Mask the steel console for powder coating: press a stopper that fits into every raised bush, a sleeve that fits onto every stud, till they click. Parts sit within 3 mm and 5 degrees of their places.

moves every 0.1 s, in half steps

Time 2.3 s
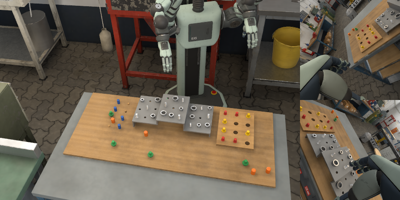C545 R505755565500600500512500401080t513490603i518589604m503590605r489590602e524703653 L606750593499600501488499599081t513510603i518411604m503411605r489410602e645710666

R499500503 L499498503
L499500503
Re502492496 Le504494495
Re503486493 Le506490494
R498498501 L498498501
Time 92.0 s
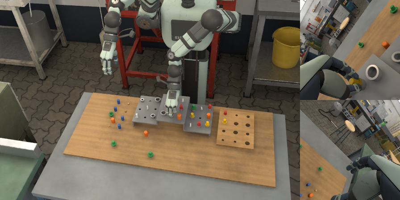C545 R444725525500600500463500407056t513504604i520571605m505575605r492533556e495657600 L505785510502600494523505597009t512474604i520454604m505450605r492465549e552686547

R486574511500526500500t500511500i500489500m500489500e501510476 L502488503t500506500i500493500m500495500
R486576511501526502500t500511500i500489500m500489500e486504481 L502470503t500508500i500486500m500492500r500501503
R484574512501526502500t500511500i500495500m500488500e475502483 L507446500t501505500r500501505
R485574514500526500500t500508500i500495500m500495500e467504478 L517428497i500493501m500495500
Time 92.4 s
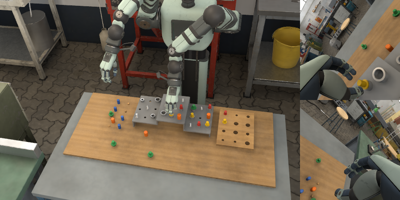C545 R440741526500600500446500416031t513517605i520560606m505561605r492533556e493658597 L505777509503600494523505597026t512480605i520441605m505443605r492466552e554682549

R487576513500526500500t500503500m500495500e464508473 L540432484501498502500i500499501r500500504
R486576511498526501500t500499500i500498500m500499500e473516460 L569454471
R486576509499526503500t501509498i500494498m500494498r500500499e476522454 L592476459503496501500
R486574509501526502500t500501500i500500499m500499500e471526454 L598484453504496502500
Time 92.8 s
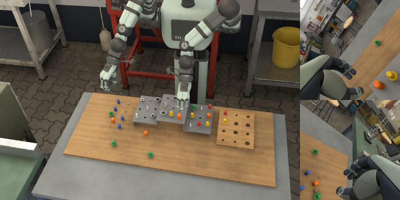C545 R437757528500600500431500427022t513522604i520556605m505557604r492533555e487661590 L520769503502600495521504598026t512481604i520442605m505441605r492466555e569675549

R486574511500526500500t500505499i500498499m500498499e475532449 L597486456504496502500
R484574512500526500500t499498501i500503501m500502501 L596484457
R484574512498524501500e481542443 L595484459503498501500
R484574512498524501500e467544447 L594484458503496501500
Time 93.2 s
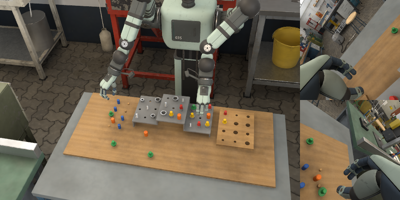C545 R433773530500600499419500441024t513521605i520558605m505558605r492533555e482668579 L540766493501600498519502598026t512481604i520442605m505441605r492466555e588674548

R484574512500526500500t500499500e470548448 L594486458503496501500
R483576511500526500500 L594484455501496502500
R485574510500524500500 L596486457501496502500
R486570509500522500500 L596486457503496501500
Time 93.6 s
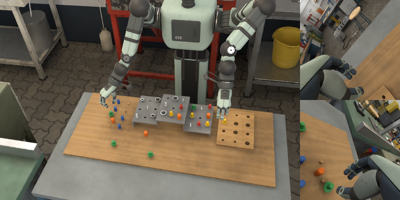C545 R430787532501600500411500455025t512521605i520558605m505558605r492533555e477678569 L557763484500600499517501599026t512481604i520442605m505441605r492466555e604676550

R488558507498518501500 L592486459e556520507
R493546507498510501500 L583488462503498501500e550522504
R496530505500504500500 L567498472
R499514503 L545510481500498500500
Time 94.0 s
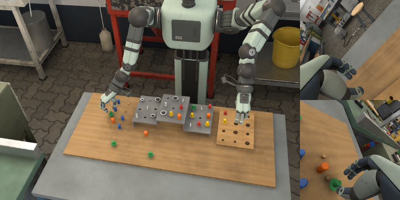C545 R429797533500600499407500463025t512521604i520558605m505558605r492533555e475687563 L575762476499600501515499599026t512481604i520442605m505441605r492466555e615679551

L522516491500498500500
hold
hold
L499498503
hold
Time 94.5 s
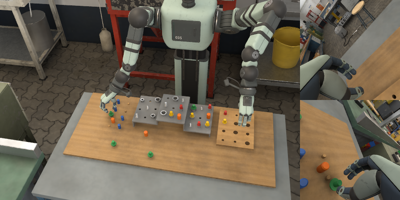C545 R429798533501600499407500463025t512521604i520558605m505558605r492533555e475687563 L577764474499600501514499599026t512481604i520442605m505441605r492466555e616681551

hold
L498498504
R498498504 L496498505
hold
hold
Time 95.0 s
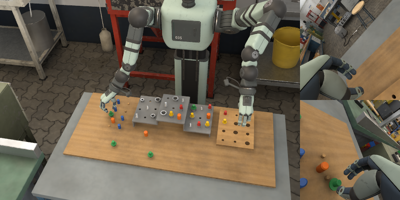C545 R429797533500600499407500463025t512521604i520558605m505558605r492533555e475687563 L577764475499600501514499599026t512481604i520442605m505441605r492466555e616681551

hold
R500518500t500502500i500498500m500498500
R500536500t500505500i500495500m500495500
R500536500t500505500m500495500
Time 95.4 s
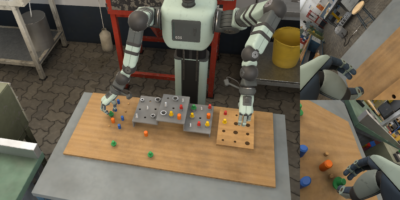C545 R429802533501600499407500463019t513523605i520555605m505555605r492533555e475690561 L577764475499600501514499599026t512481604i520442605m505441605r492466555e616681551

R498520501t500505500i500495500m500495500
R499508503t500504500i500495500m500495500
R499502503t500504500i500495500m500495500
Rt500504500i500495500m500495500
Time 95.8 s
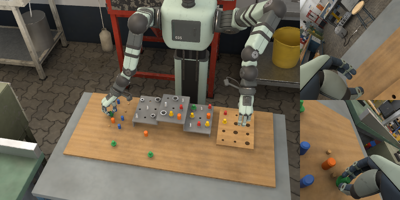C545 R429804533501600499407500463009t513528605i520549606m505550606r492533555e474692560 L577764475499600501514499599026t512481604i520442605m505441605r492466555e616681551

Rt500505500i500494500m500495500
Rt500501500i500498500m500499500
Rt500506498i499498499m500498499
Rt501508497i499498498m500498498r500500498
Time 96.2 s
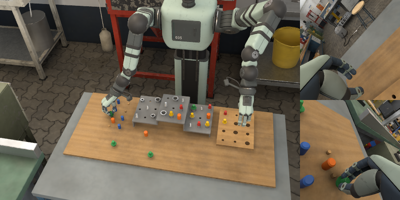C545 R429804532501600499407500463007t513528605i520548606m505548606r492533555e474692560 L577764475499600501514499599026t512481604i520442605m505441605r492466555e616681551

Rt501510497i499496498m500495498
R499496503r500500497
R499480503i499495499
R502460503r500500498
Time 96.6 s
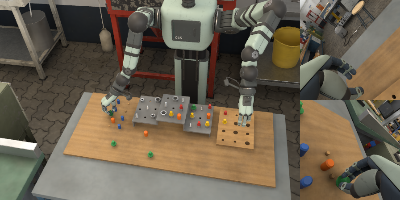C545 R429801532501600499407500463006t513529605i520548606m505548606r492534552e474691561 L577764475499600501514499599026t512481604i520442605m505441605r492466555e616681551

R520440506500496500500
R542432511500490500500r500501498
R570444517500484500500e527444540
R593460520500478500500e514452538
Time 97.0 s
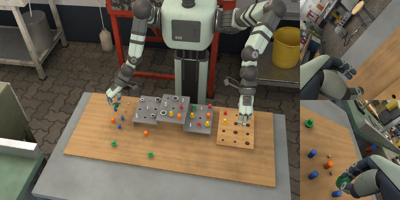C545 R440790535500600499411500455006t513529605i520547606m505547606r492534550e480680568 L577764475499600501514499599026t512481604i520442605m505441605r492466555e616681551

R602470519500474500500e512460535
R604472520500474500500r500501499e519466530
R604474520500474500500e518472529
R604476520500474500500e515476524
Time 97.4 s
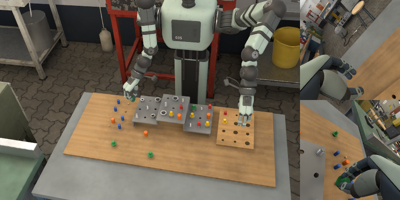C545 R462784538500600499421499439006t513529605i520547606m505547606r492535549e484672575 L577764475499600501514499599026t512481604i520442605m505441605r492466555e616681551

R605484521502474499500e520486516
R605492521502474499500e518498503
R598500521500474500500e512510490
R586508517499478498500e509520480
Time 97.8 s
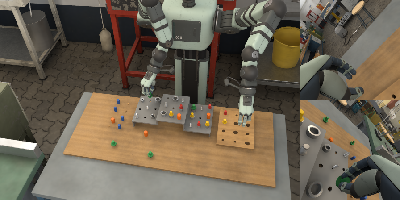C545 R483782542500600500433500425006t513529605i520547606m505547606r492535549e488670577 L577764475499600501514499599026t512481604i520442605m505441605r492466555e616681551

R561518511499484498500e504528472
R538522507500490500500e499532468
R516516507e498522478
hold
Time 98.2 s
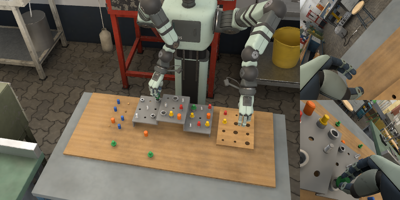C545 R490786543500600500438500422006t513529605i520547606m505547606r492535549e489676571 L577764475499600501514499599026t512481604i520442605m505441605r492466555e616681551

R499500503499500498500
hold
hold
hold
R498504501
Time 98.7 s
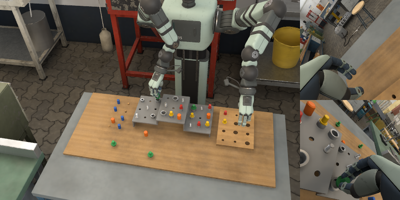C545 R490786543500600499438500422006t513529605i520547606m505547606r492535549e488676571 L577764475499600501514499599026t512481604i520442605m505441605r492466555e616681551

R498508501497500499500
R498512501
R497512502
R497510502e490516485
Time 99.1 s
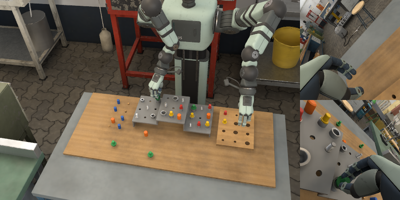C545 R490788543501600498438499422006t513529605i520547606m505547606r492535549e490678570 L577764475499600501514499599026t512481604i520442605m505441605r492466555e616681551

R499510503e485518483
R499510503e485520483
R499508503e490514488
hold
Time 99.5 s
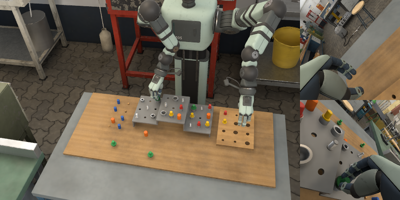C545 R490790543501600498438499422006t513529605i520547606m505547606r492535549e487681567 L577764475499600501514499599026t512481604i520442605m505441605r492466555e616681551

hold
hold
R498516504
R497530502e497536476
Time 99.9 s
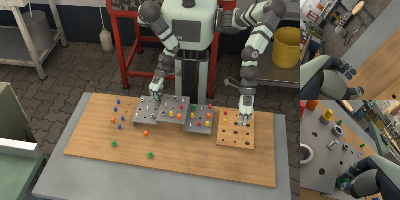C545 R490791543500600498438498422006t513528605i520547606m505547605r492535549e487682566 L577764475499600501514499599026t512481604i520442605m505441605r492466555e616681551

R498530504e493534478
hold
hold
hold
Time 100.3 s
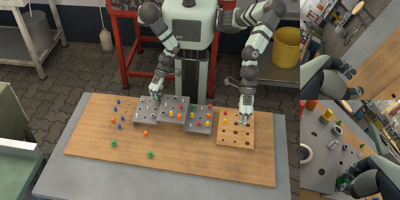C545 R490791542500600497438497422006t512526605i519545605m505545604r492535549e486684565 L577764475499600501514499599026t512481604i520442605m505441605r492466555e615681550

R501514506t501508498m500499499
R501502506t500503500i500499500m500499500
R500500504t500499500i500500499m500500499
R499498506i500501500m500501500
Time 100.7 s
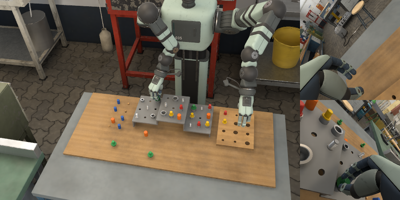C545 R490791542501600498438499422008t512526605i520546605m505546605r492535549e486683566 L577764474499600501514499599026t512481604i520442605m505441605r492466555e615681550

Rt500499500
R500494504t500499500i500501500m500501500
R500478504t500497500i500503500m500503500
R495462503500498500500t500494500i500508500m500509500r500499502
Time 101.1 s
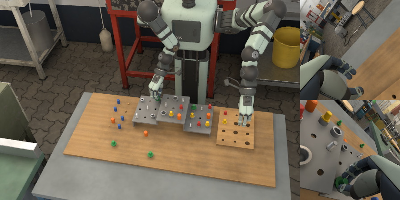C545 R490788543501600498438499421013t512524605i520549605m505549605r492535549e485681567 L577764475499600501514499599026t512481604i520442605m505441605r492466555e616681551

R475458502499490498500t500494499i500512499m500512499r500499504
R452466499500480500500t500497499i500508500m500509500r500499504
R433486499500472500500m500503500r500499504
R423508501500468500500m500500501
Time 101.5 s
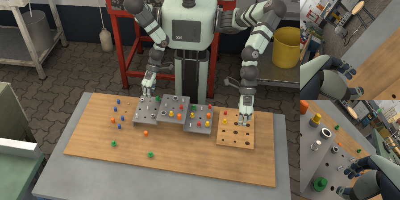C545 R480783542501600498451499413026t512520604i520559605m505559605r492534554e471675573 L577764475499600501514499599026t512481604i520442605m505441605r492466555e616681551

R419520506502464499500r500500502e337532534
R418520509501464502500e316546561
R421520517501464502500e319560592
R425518519500464500500
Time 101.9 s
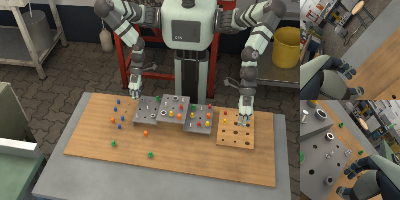C545 R465787543501600499471499404026t512520604i520559605m505559605r492534555e436684585 L577764474499600501514499599026t512481604i520442605m505441605r492466555e616681551

R426518521500464500500
R423518525500464500500
R425518528501464502500
R429518530499464503500
